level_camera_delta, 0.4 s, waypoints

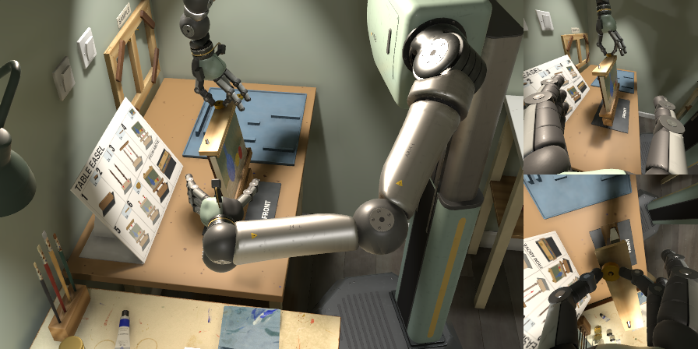R -144 913 1358, 19 98 -3, 92 -18 -35, 22, tips 0 -21 144, 23 79 145, 0 19 146, -23 78 145. L -112 893 985, -5 15 99, 100 1 5, 126, tips 0 76 145, 23 -74 147, 0 -74 147, -23 -74 147. Base. Camera 1249, -2 66 75, 100 3 0

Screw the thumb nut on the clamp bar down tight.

R500500501519600497485t500520491i500499500m500469485r500499500 L500500500500500500500 B500500500
